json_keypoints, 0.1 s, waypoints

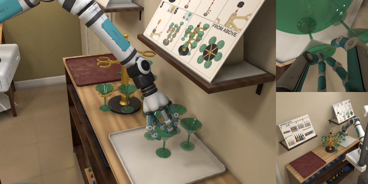R 730 -291 983, 38 -45 -81, 52 -62 59, 13, tips 0 -6 146, 43 -14 147, 11 15 147, -11 15 147, -48 -14 147. Base. Camera 417 -1045 1587, 21 85 -49, 97 -23 4
{"arm": {"points": [685.0, -237.2, 1080.3, 721.7, -281.1, 973.6, 738.9, -301.7, 993.1], "thumb": [0.0, -6.4, 145.8], "index": [43.4, -14.5, 147.2], "middle": [10.7, 15.4, 147.0], "ring": [-10.9, 14.9, 146.9], "little": [-48.0, -14.5, 147.2]}, "base": [0.0, 0.0, 0.000]}

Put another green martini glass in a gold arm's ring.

{"arm": {"points": [685.1, -236.8, 1080.9, 721.6, -280.7, 974.0, 738.9, -301.4, 993.7], "thumb": [0.0, -6.3, 145.8], "index": [38.1, -13.4, 146.2], "middle": [11.3, 16.0, 147.5], "ring": [-11.5, 15.6, 147.4], "little": [-44.1, -13.9, 146.7]}, "base": [0.2, 0.0, 0.000]}
